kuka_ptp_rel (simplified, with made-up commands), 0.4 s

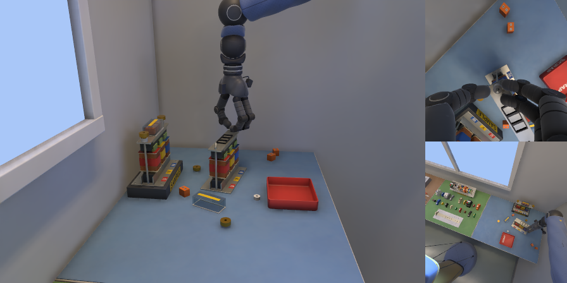R joints 92 68 -112 79 -70 4 -38, 726 -722 991, 0 0 -100, -77 64 0, 18, tips 0 -22 159, 15 19 160, -15 19 160. Torso joints 896. Base. Camera 562 317 1322, 20 -92 -34, -98 -21 -1

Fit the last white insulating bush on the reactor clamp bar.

PTP_REL {A1 0.97, A2 1.15, A3 1.26, A4 3.01, A5 -2.01, A6 -0.99, A7 5.00}
GRIP(22.8)
